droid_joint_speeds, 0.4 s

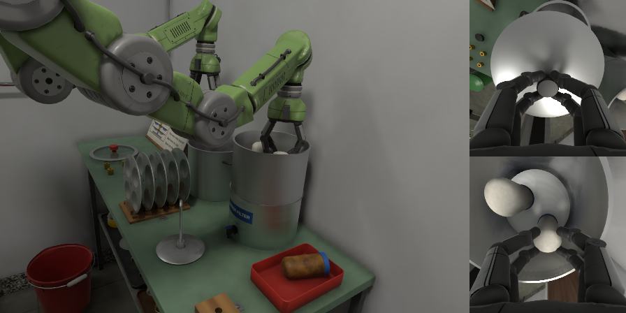R joints -16 52 -2 68 107 163 167, 632 -41 1040, 0 0 -100, 72 -70 0, 24, tips 19 -18 144, 18 22 146, -18 22 145, -18 -22 146. L joints 10 18 80 18 113 156 -137, 578 289 1112, 0 0 -100, 50 -87 0, 6, tips 19 10 145, 18 -12 145, -18 -13 145, -18 13 145. Torso joints 781. Base. Camera 96 -605 1319, 53 77 -36, 83 -55 6

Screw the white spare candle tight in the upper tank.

[0.00, 0.00, 0.01, 0.00, -0.02, 0.02, -0.01, 0.65, 0.000, -0.088, 0.031, 0.000, 0.116, 0.054, 0.000, 0.114, 0.051, 0.000, -0.114, 0.054, 0.00, -0.01, 0.01, 0.00, 0.00, 0.00, 0.00, 1.00, 0.000, 0.000, 0.000, 0.000, 0.000, 0.002, 0.000, 0.000, 0.002, 0.000, 0.000, 0.002, 0.000, 0.000, 0.000, 0.000]
